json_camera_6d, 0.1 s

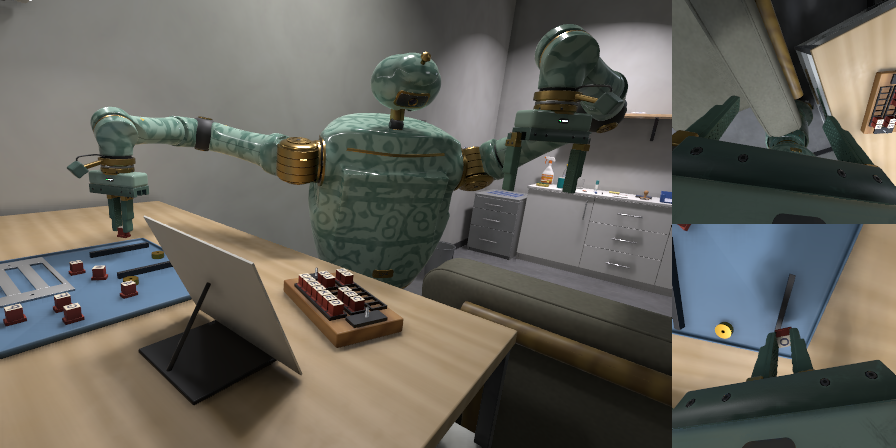R -477 4 837, -6 97 25, -97 -11 19, 17. L 353 -68 648, -6 97 24, -98 -1 -20, 110. Base. Camera 301, 6 -97 -24
{"right": {"position": [-0.477, 0.004, 0.837], "rotation": [-0.214, 0.233, -0.949, -0.975, -0.115, 0.191], "gripper": 0.017}, "left": {"position": [0.353, -0.068, 0.648], "rotation": [0.188, 0.252, -0.949, -0.980, -0.014, -0.198], "gripper": 0.110}, "base": [0.000, 0.000, 0.000]}

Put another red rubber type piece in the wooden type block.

{"right": {"position": [-0.429, -0.014, 0.814], "rotation": [-0.146, 0.249, -0.957, -0.987, -0.102, 0.124], "gripper": 0.013}, "left": {"position": [0.353, -0.068, 0.648], "rotation": [0.188, 0.252, -0.949, -0.980, -0.015, -0.198], "gripper": 0.110}, "base": [0.000, 0.000, 0.000]}
